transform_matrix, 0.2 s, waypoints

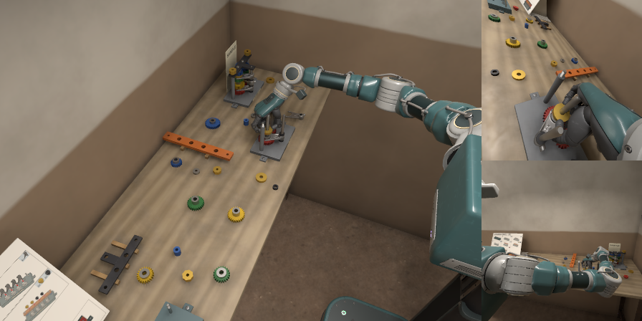R 599 -343 58, -12 15 -98, 76 65 1, 19, tips 16 23 107, 17 69 108, 7 45 62, -10 43 56, -22 42 51. Base. Camera 320 546 924, 27 -62 -74, -92 -39 0
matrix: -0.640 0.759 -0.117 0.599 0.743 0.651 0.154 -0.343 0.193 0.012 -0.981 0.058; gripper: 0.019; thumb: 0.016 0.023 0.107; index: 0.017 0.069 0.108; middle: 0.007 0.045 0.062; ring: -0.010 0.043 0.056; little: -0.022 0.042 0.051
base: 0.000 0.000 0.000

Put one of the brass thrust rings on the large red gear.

matrix: -0.640 0.759 -0.116 0.599 0.743 0.651 0.154 -0.344 0.193 0.012 -0.981 0.059; gripper: 0.021; thumb: 0.016 0.021 0.107; index: 0.017 0.070 0.108; ring: -0.010 0.043 0.055; little: -0.021 0.041 0.051
